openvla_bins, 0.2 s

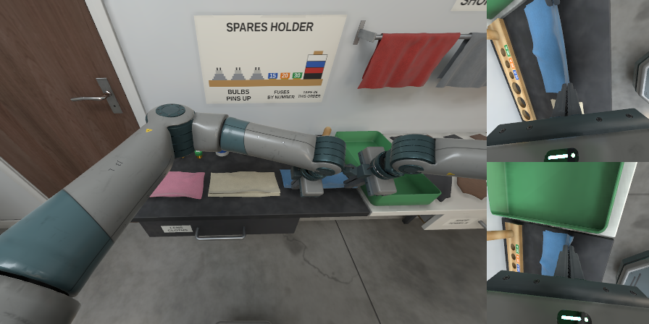R 364 76 643, 0 36 93, 0 93 -36, 2. L 179 79 641, 0 36 93, 1 93 -36, 2. Base. Head 0 42. Camera 1324, 0 -74 -67

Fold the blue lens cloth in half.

128 134 126 133 128 128 6 128 134 126 133 128 128 6 128 128 128 128 128
